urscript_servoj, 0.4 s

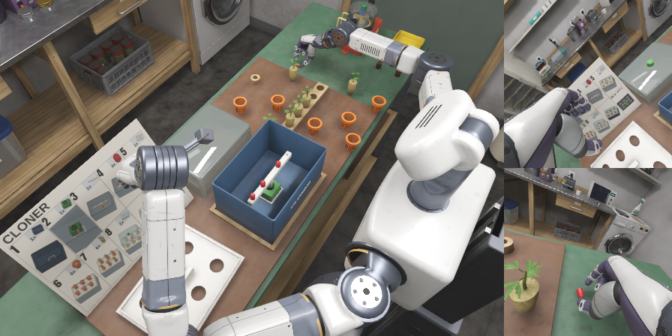R joints 60 71 -62 67 85 -38 18, 644 -574 33, 22 21 -95, 93 -35 13, 15, tips 15 26 124, 15 68 125, 6 43 74, -10 40 66, -22 39 60. L joints 97 57 -53 104 82 -101 34, 520 280 337, 0 0 -100, -99 17 0, 59, tips 15 -10 124, 21 -85 126, 4 -84 125, -12 -85 122, -27 -87 109. Torso joints 644. Base. Camera 105 510 1022, 33 -46 -82, -82 -58 -1
servoj([1.0431, 1.2365, -1.0824, 1.1713, 1.4760, -0.6718, 0.3133]) # right
rq_move(216) # right
set_thumb([0.015, 0.026, 0.124]) # right
set_index([0.015, 0.068, 0.125]) # right
set_middle([0.006, 0.043, 0.074]) # right
set_ring([-0.010, 0.040, 0.066]) # right
set_little([-0.022, 0.039, 0.060]) # right
servoj([1.6944, 0.9892, -0.9213, 1.8205, 1.4264, -1.7631, 0.5916]) # left
rq_move(97) # left
set_thumb([0.015, -0.010, 0.124]) # left
set_index([0.021, -0.085, 0.126]) # left
set_middle([0.004, -0.084, 0.125]) # left
set_ring([-0.012, -0.085, 0.122]) # left
set_little([-0.027, -0.087, 0.109]) # left
set_torso([0.644])
set_base([0.000, 0.000, 0.0000])

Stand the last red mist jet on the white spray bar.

servoj([0.9779, 1.2975, -1.0964, 1.2978, 1.2193, -0.5631, 0.8844]) # right
set_thumb([0.015, 0.026, 0.125]) # right
set_little([-0.021, 0.039, 0.060]) # right
rq_move(96) # left
set_thumb([0.015, -0.009, 0.124]) # left
set_little([-0.028, -0.087, 0.109]) # left
